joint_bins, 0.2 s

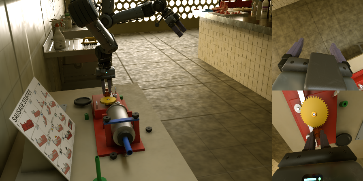R joints 44 41 -117 110 -38 -49 23, 158 -181 117, 0 1 -100, -87 -50 0, 21. L joints -15 7 0 125 -2 -70 3, 466 275 347, 64 6 -77, -3 -99 -10, 94. Torso joints 727. Base. Camera 750 -1401 643, -31 88 -37, 95 32 -4

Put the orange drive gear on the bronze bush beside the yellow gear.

128 126 129 127 124 127 131 23 128 128 128 128 128 128 128 255 128 128 128 128
